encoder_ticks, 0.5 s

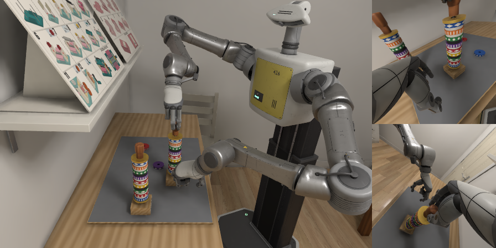R joints 101 55 -97 125 76 -35 36, 550 2 1141, -1 -1 -100, 41 91 -1, 22, tips 15 31 134, 26 68 135, 7 69 136, -11 46 60. L joints 41 60 -56 122 64 -49 36, 549 141 964, -24 -25 -94, -79 61 4, 38, tips 13 -13 128, 16 -89 130, 7 -47 80, -11 -44 71. Torso joints 816. Base. Camera 882 816 1569, -38 -82 -44, -92 40 5
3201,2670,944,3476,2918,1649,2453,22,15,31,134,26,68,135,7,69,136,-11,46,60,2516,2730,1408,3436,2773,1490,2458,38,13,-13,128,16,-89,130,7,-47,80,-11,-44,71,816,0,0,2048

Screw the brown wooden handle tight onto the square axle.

3190,2567,981,3550,2679,1181,3282,7,16,45,131,25,63,134,7,60,133,-11,46,60,2517,2731,1409,3438,2774,1488,2460,39,13,-13,129,16,-89,130,7,-47,80,-11,-44,71,814,0,0,2048
